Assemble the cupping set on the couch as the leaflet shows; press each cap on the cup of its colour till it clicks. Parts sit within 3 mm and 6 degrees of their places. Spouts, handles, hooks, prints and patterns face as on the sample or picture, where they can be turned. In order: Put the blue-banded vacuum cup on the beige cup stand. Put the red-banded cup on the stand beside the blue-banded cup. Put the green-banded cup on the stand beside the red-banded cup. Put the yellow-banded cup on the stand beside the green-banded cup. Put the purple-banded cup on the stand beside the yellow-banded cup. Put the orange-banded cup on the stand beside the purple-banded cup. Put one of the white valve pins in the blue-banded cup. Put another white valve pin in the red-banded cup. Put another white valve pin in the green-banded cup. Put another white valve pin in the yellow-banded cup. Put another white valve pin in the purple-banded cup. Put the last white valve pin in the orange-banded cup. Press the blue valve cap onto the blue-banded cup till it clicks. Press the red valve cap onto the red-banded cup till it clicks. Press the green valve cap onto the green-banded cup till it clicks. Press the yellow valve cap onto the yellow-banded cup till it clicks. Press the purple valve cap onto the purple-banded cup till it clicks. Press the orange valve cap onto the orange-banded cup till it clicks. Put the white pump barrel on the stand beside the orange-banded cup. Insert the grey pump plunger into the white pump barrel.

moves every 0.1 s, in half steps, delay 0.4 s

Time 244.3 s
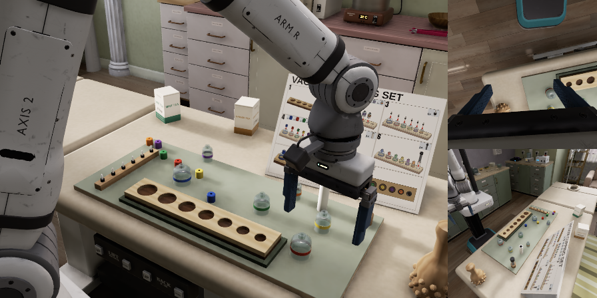C529 R538609392500600501425499566110e466498363

hold
B502500504
B507500515
B514500532
R500502504 B520501551
B526501569
R499500503 B531503584
B535504596
R498500504 B537505604
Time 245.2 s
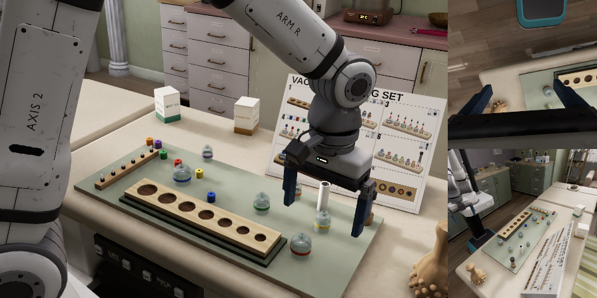C529 R539608398500600501423499564110e468498366

B536505606
B535507601
B532509589
B525509571
B518511548
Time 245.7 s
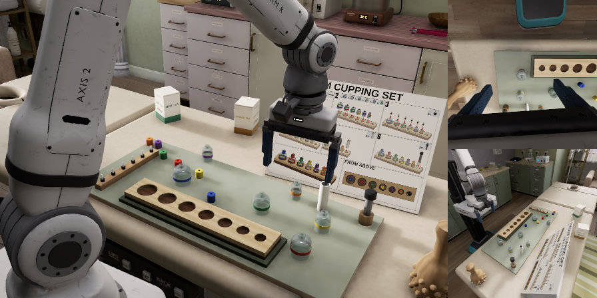C529 R533609435499600501410499544110e471498386

R502498496 B512515519
hold
R506498494
hold
hold
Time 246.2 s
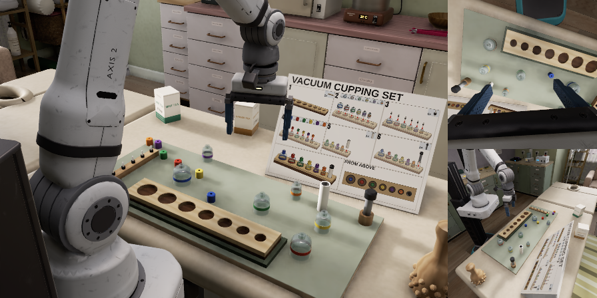C529 R518608467499600501402499521110e469498408

hold
hold
R498502501500500500460 B500500500
R489512512500502500460
R474526523500504500460
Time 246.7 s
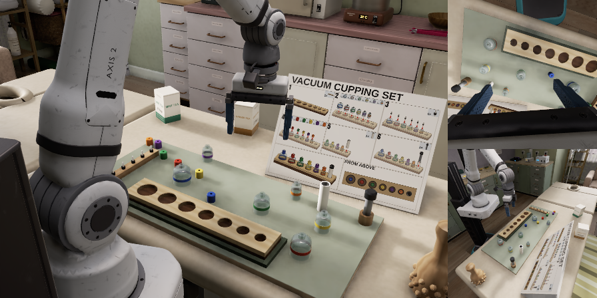C529 R518609468499600501402499521110e469498408

R456540546500508500460
R441550565500512500460
R429552572500514500460
R426550574500516500460
R425550577502518499466
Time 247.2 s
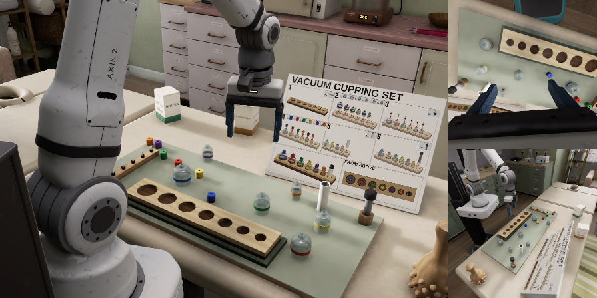C529 R514612470499600500403499523086e469498409

R427550576502518499500
R427550576501516502500
R427550576501516502500
R427554576501516502500
R427556571502516499500
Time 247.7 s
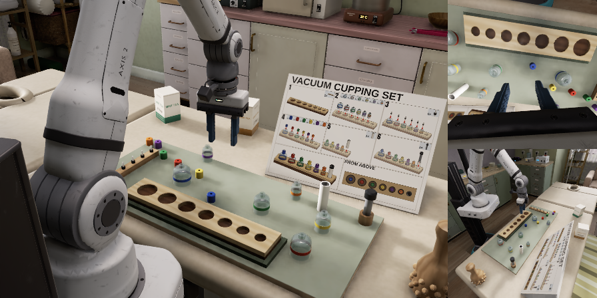C529 R497625489500600500407500536041e468503424

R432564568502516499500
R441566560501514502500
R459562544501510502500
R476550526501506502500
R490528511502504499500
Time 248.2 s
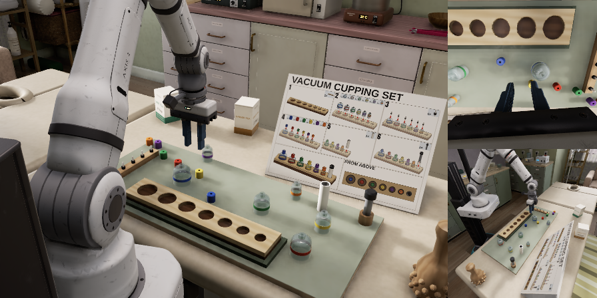C529 R479639508500600500413500549029e464513442

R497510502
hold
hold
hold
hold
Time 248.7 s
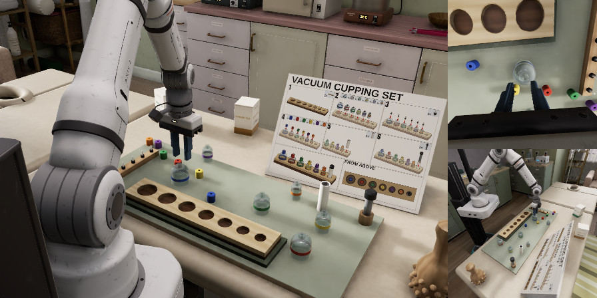C529 R471651516500600500417500555029e460523454

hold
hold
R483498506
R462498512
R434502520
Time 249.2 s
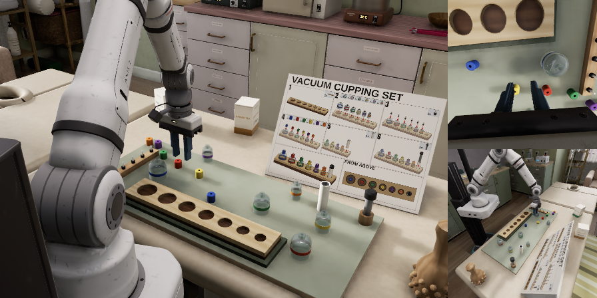C529 R471651516500600500417500555029e460523454

R420508524
R428512524
R447514517499500503500
R472510508
hold
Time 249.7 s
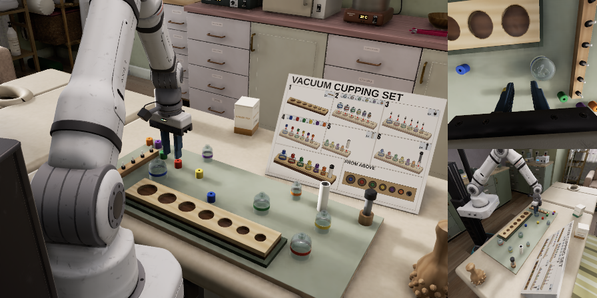C529 R464651518500600500417500555029e457524455

hold
hold
hold
R500504500
R500510500
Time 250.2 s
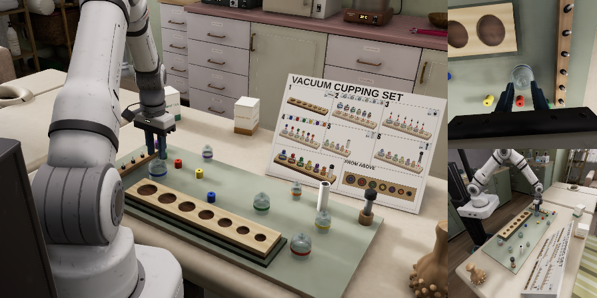C529 R452653522499600500417500555029e451527459

R500516500
R502518499
R502516499
R500510500
R500504500
hold
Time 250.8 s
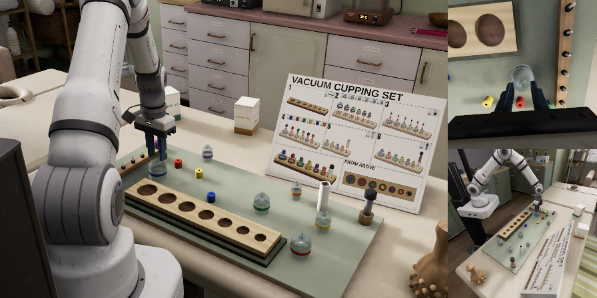C529 R452655522499600500417499555029e451528459

R500500500500500500480
hold
hold
hold
hold
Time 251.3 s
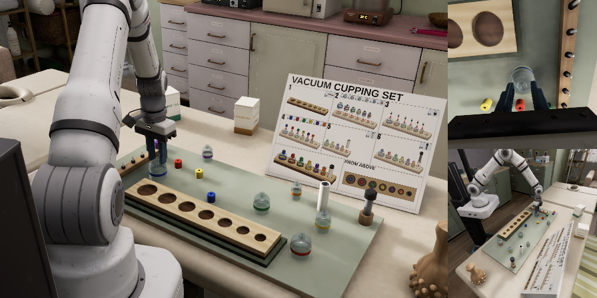C529 R453658522499600500417499555029e451529461

hold
R502494499500500500494
R501484497
R499460491
R497440476
R495440447
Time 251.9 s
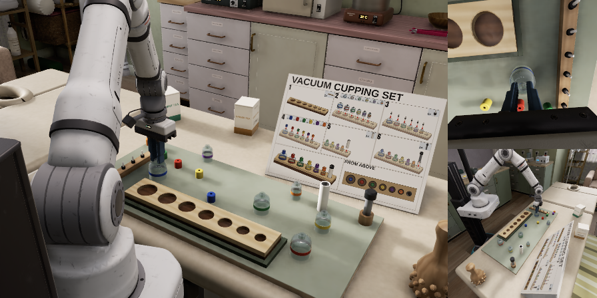C529 R453658522499600500417499555014e451529461

R490454416
R489478399
R488498397
R490514416
R494520445
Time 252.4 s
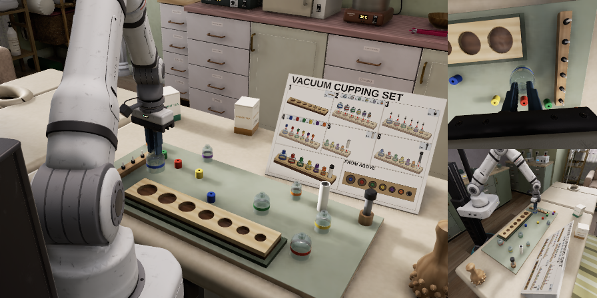C529 R452647515499600500417499555014e451521453

R498516473
R499508491
hold
hold
hold
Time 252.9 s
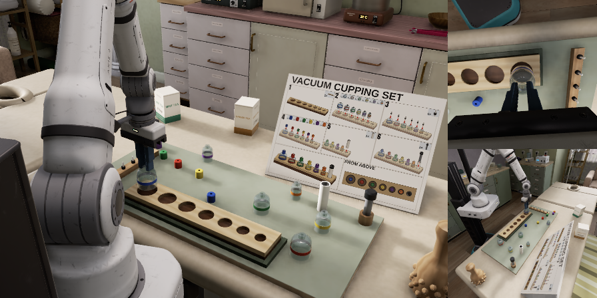C529 R450647495499600500417499555014e449512443

R498502501
R498506501
R498508501
R500510500
R500512500
R500512500
R500512500
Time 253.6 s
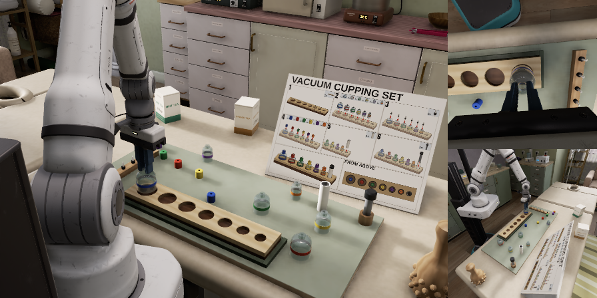C529 R449649494499600500417500555014e449512443

R500512500
R502510499
R500506500
hold
hold
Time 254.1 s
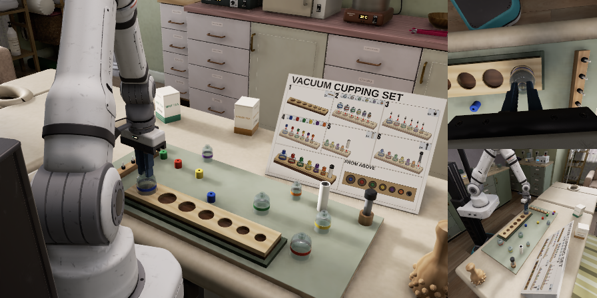C529 R449652495499600500417500555014e449514445

R500500500
R500500500502500499515
hold
hold
hold
hold
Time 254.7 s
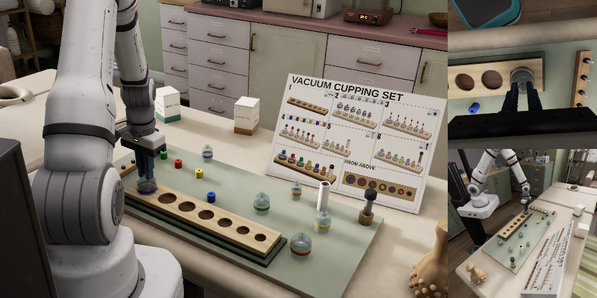C529 R449653495499600500417500555014e449515446

hold
R502490499
R505478497
R521468489
R542466476
R570472461
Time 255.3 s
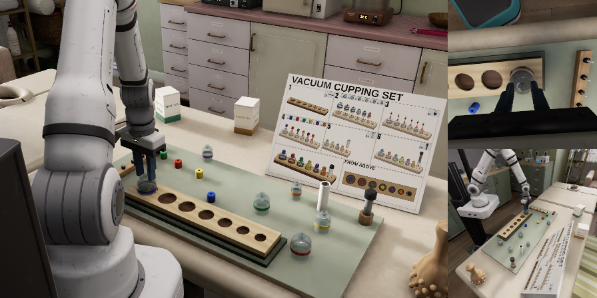C529 R449653495500600500417500555029e449515446

R592482447
R603494443
R605500442
R605504442
R605506442
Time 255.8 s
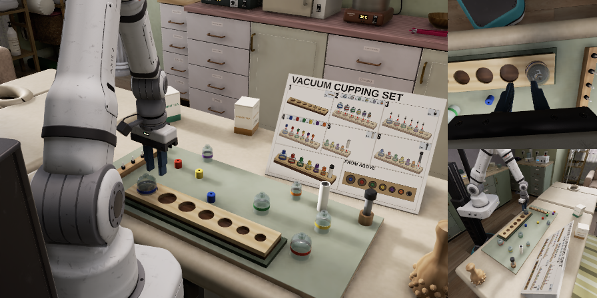C529 R460646489500600501417499555029e453510439

R605506442
R605508442
R607508441
R608508442
R606506443
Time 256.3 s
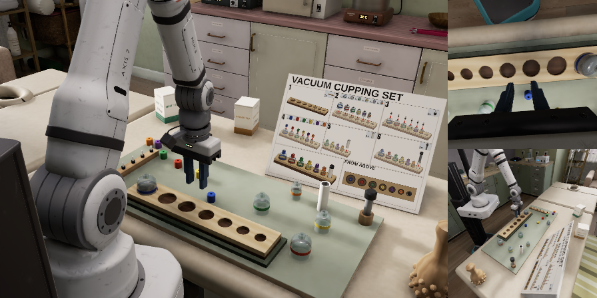C529 R483646476499600501417499556029e467507432

R605506442
R605508442
R608512442
R606514443
R599516448
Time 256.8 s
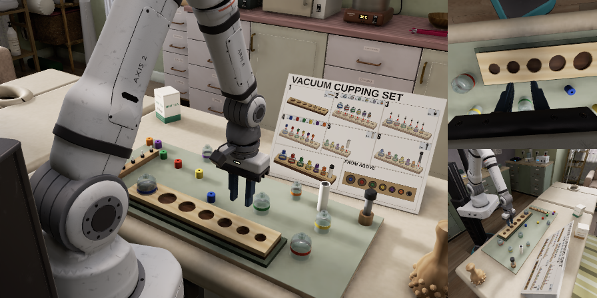C529 R512648459499600501417499556029e482508425

R580520458
R555522471
R528514485
hold
hold
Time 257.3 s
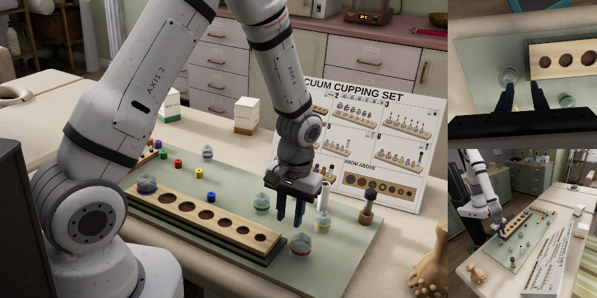C529 R538651445499600501417499556029e497512418

hold
hold
R500506500
R500512500
R501516502
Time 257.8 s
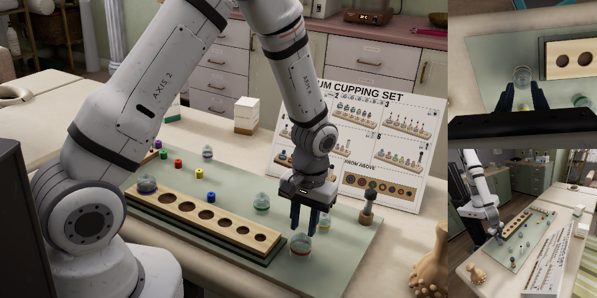C529 R543654442500600501417499555029e503515416

R501516502
R501514502
R500510500
R500506500
hold
hold
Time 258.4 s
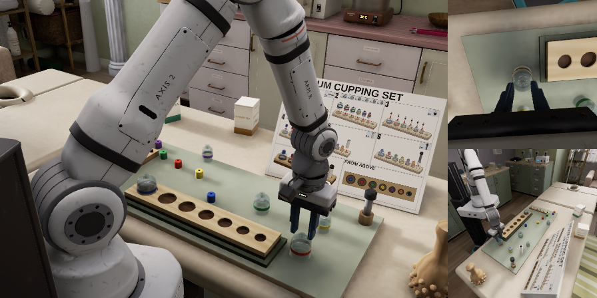C529 R543657443500600501417500555029e504517418

R500500500500500500480
hold
hold
hold
hold
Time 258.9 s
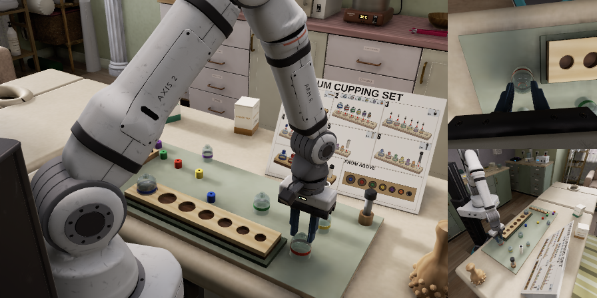C529 R543658443500600501417500555029e505518418

hold
R500498500500500500494
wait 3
R500494500
R498484501
R487462506
R471442513
R442438529
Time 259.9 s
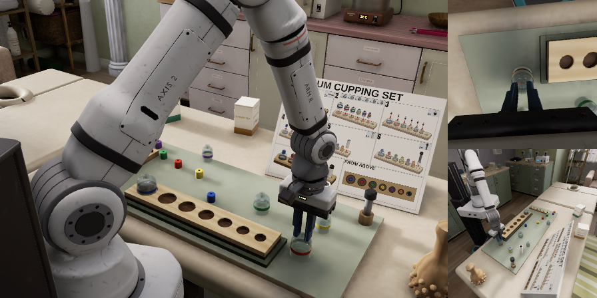C529 R543658443500600501417500555015e505518418

R419448543
R403464553
R397478554
R394490554
R396496555
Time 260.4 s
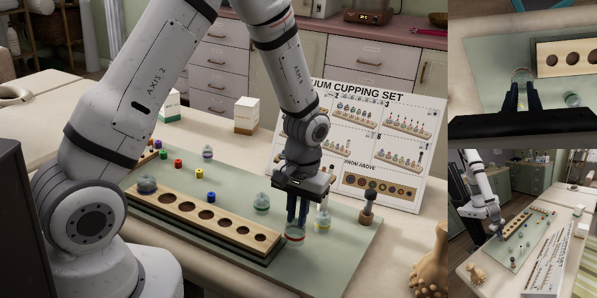C529 R538648446500600501417500555015e496511416

R394498557
R394500557
R394502557
R397502557
R395502558
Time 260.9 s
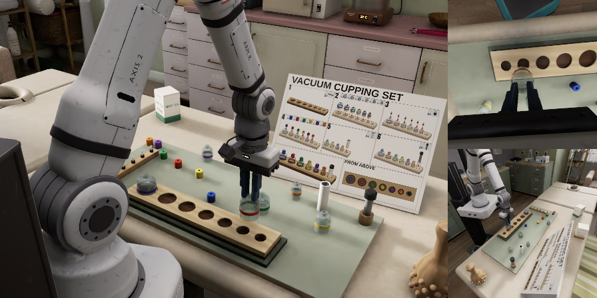C529 R512643459500600500417500556015e480505421

R395506558
R397512557
R403518553
R427524541
R450528526
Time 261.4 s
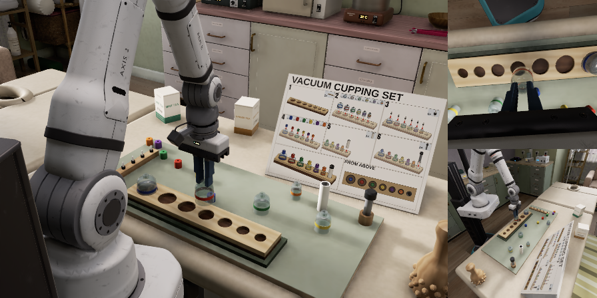C529 R486643473500600500417500556015e467505428

R478522514
R492510505
hold
hold
hold
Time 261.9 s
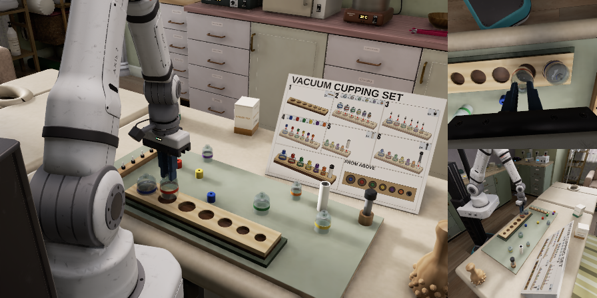C529 R466647484500600500417500555015e457509437

R500502500
R500506500
R500510500
R500510500
R502510499
R501512497
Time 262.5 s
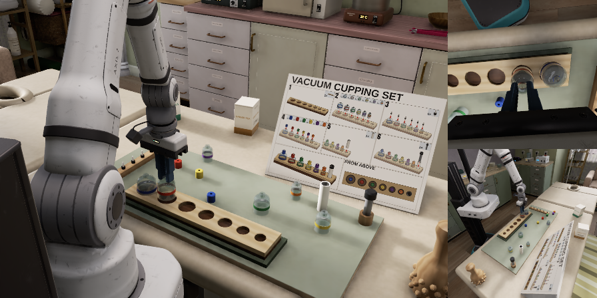C529 R464649485500600500417500555015e457510439

R500512500
R500512500
R500510500
hold
hold
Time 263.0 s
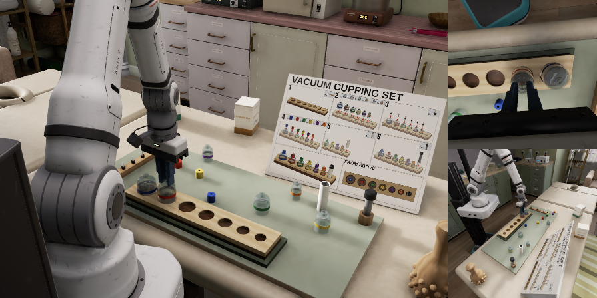C529 R464652485500600500417500555015e457511441

hold
R500498500500500500515
hold
hold
hold
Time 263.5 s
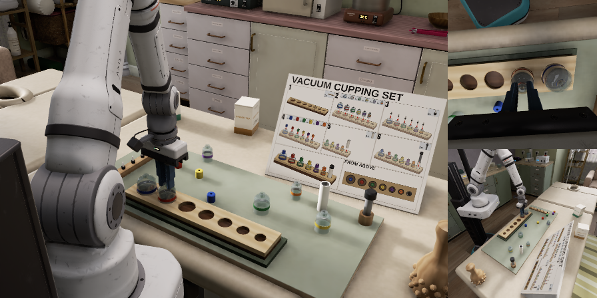C529 R464654485500600500417500556015e457512442

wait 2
R500490500
R503480501
R518474498
R540474496
R569482497
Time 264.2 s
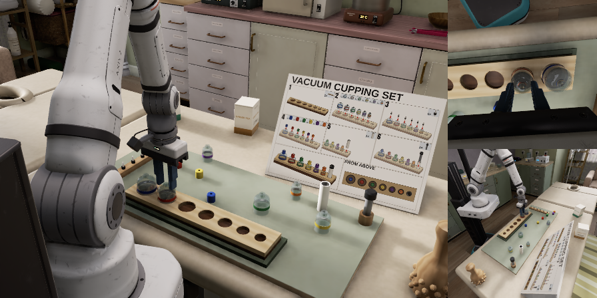C529 R464654485500600500417500555030e457512442

R589488496
R603494495
R607496495
R607500495
R607504495
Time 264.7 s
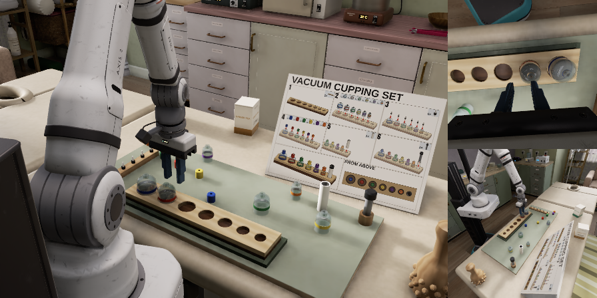C529 R471648485500600501417499555030e461510438

R607506495
R606508496
R601514496
R594520496
R571526496
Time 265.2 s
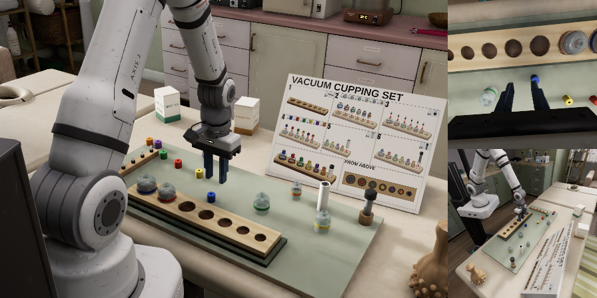C529 R498648483499600501417499555030e475512436

R543526497
R519518500
hold
hold
hold
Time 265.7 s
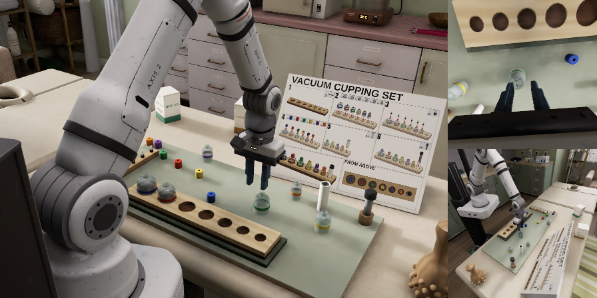C529 R522652482499600501417499555030e489519437

hold
R499506498
R499512498
R500516500
R500516500
R500514500
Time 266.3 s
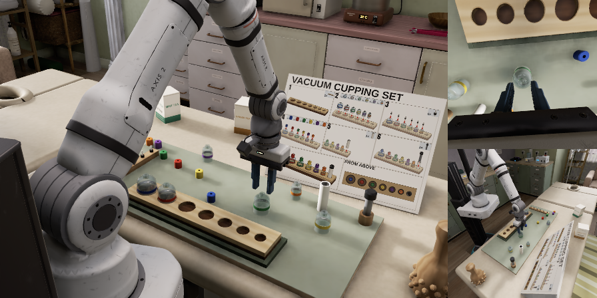C529 R524654482500600501417499555030e491521438

R500510500
hold
R500502500
R499500498500500500479
hold
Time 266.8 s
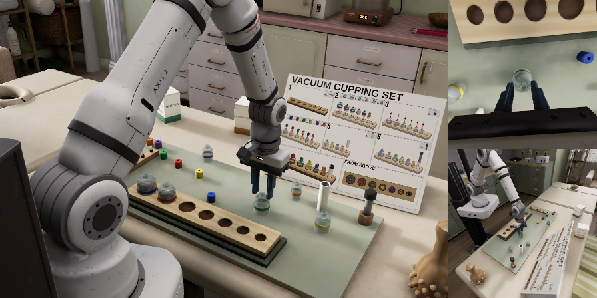C529 R524658482500600501417499555030e492523440

hold
hold
hold
hold
hold
R500500500500500500494
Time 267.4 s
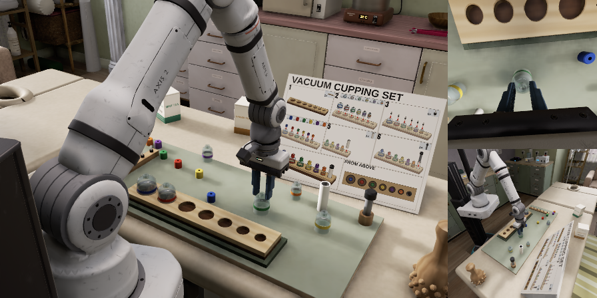C529 R524659482500600501417499555024e492523440

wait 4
R500494500
R497486499
R487468498
R469454496
R442450494
R417462488
R403474487
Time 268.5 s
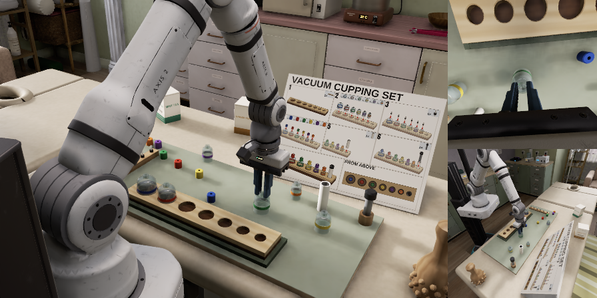C529 R524658482500600501417499555014e492522439

R400484487
R398492488
R397496486
R400500487
R408504489
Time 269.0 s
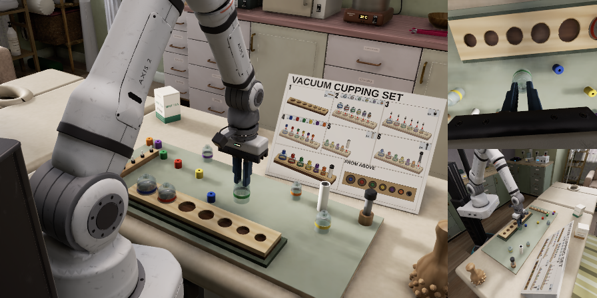C529 R508648480500600501417500555014e480513434

R431512491
R454516494
R476512496
hold
hold
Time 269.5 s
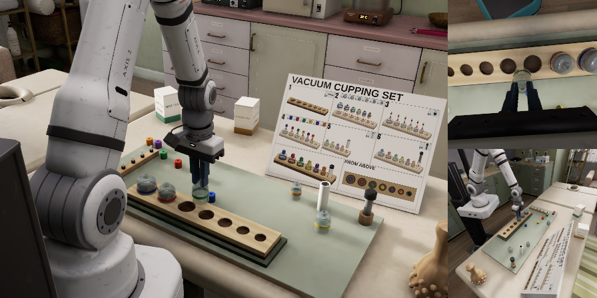C529 R483647477500600500417500556014e467508433

hold
hold
R500504500
R500508500
R500510500
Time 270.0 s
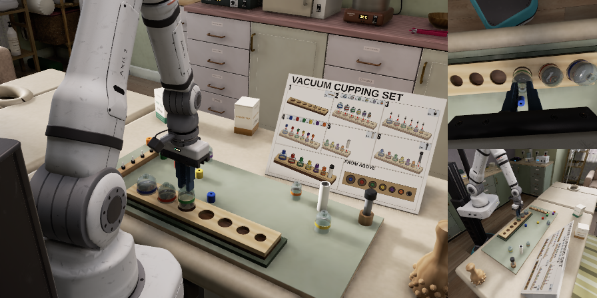C529 R477649476500600500417500555014e464508435

R500510500
R500512500
R500512500
R500512500
R500512500
hold
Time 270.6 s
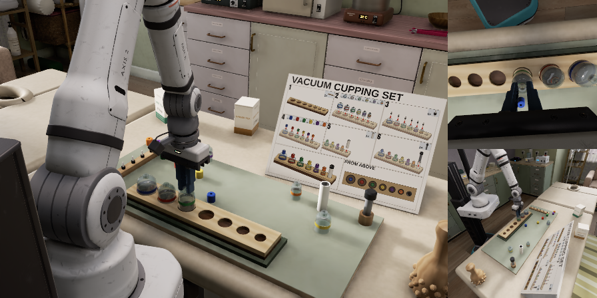C529 R477651476500600500417500556014e465509436

hold
R500500500
hold
hold
R500500500500500500515
